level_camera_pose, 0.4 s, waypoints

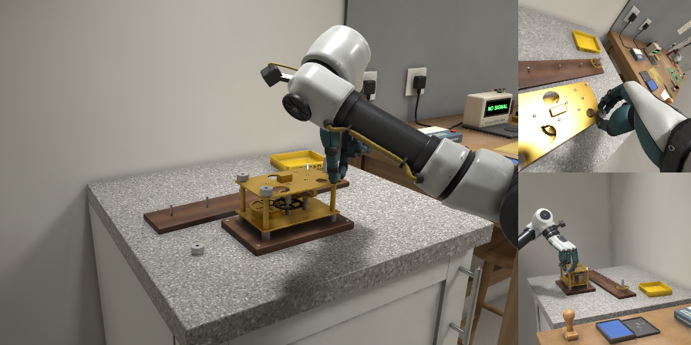R 130 253 740, 0 100 0, 37 0 93, 15, tips 14 31 124, 24 62 126, 6 60 126, -10 40 66, -21 39 60. Base. Camera 1227, 0 32 95, 100 0 0
R532563435500600500537500593015t500500500i500500500m500500500r500500500l500500500 B500500500

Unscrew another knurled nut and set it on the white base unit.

R533563435499600500457500590000t502507498i499496499m500498499r500500497l501500497
